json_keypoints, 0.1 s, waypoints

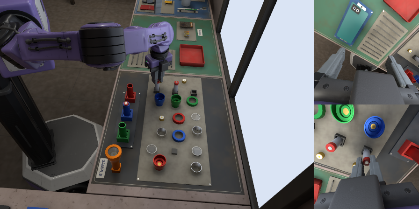R 495 -223 72, 0 0 -100, -98 -21 0, 17. L 581 82 230, 0 0 -100, 0 -100 0, 94. Base. Camera 224 -873 722, 26 60 -75, 94 -35 4
{"right": {"points": [494.9, -223.5, 192.3, 513.0, -219.5, 72.3, 476.7, -227.3, 72.3]}, "left": {"points": [581.2, 81.6, 350.2, 581.1, 24.7, 230.2, 581.1, 138.7, 230.2]}, "base": [0.0, 0.0, 0.000]}

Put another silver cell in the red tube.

{"right": {"points": [489.5, -224.3, 246.2, 505.2, -221.2, 126.3, 475.6, -227.3, 126.1]}, "left": {"points": [581.2, 82.0, 350.2, 581.2, 25.1, 230.2, 581.2, 139.1, 230.3]}, "base": [-0.1, 0.0, 0.000]}
